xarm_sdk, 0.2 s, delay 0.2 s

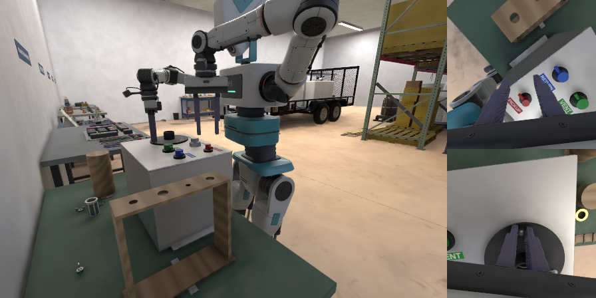R 481 -89 314, 0 -1 -100, -7 -100 1, 15. L 342 221 389, 0 0 -100, 95 -33 0, 47. Base. Camera 576 847 522, -40 -87 -28, -91 42 -2
right.set_servo_cartesian([480.9, -88.5, 313.6, 179.6, -0.1, -4.0])
right.set_gripper_position(97)
left.set_servo_cartesian([341.9, 220.8, 389.0, 179.9, 0.0, 70.9])
left.set_gripper_position(309)
base.move(0.0, 0.0, 0.0)

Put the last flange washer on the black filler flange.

right.set_gripper_position(213)
base.move(-0.1, 0.0, 0.0)
